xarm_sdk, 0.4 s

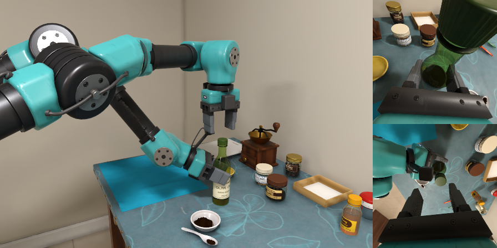R 817 -5 250, 0 -1 -100, 100 -5 0, 58. L 837 -3 97, 76 -48 -43, -53 -84 1, 51. Camera 372 -608 481, 47 83 -29, 87 -49 0
right.set_servo_cartesian([817.4, -4.8, 249.7, 180.0, 0.6, 87.4])
right.set_gripper_position(528)
left.set_servo_cartesian([836.7, -3.2, 97.0, 179.3, -64.6, -31.7])
left.set_gripper_position(460)

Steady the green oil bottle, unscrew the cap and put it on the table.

right.set_servo_cartesian([816.9, -5.6, 230.0, 180.0, 0.6, 71.5])
right.set_gripper_position(506)
left.set_servo_cartesian([821.9, -5.2, 96.1, 179.3, -65.1, -32.6])
left.set_gripper_position(371)
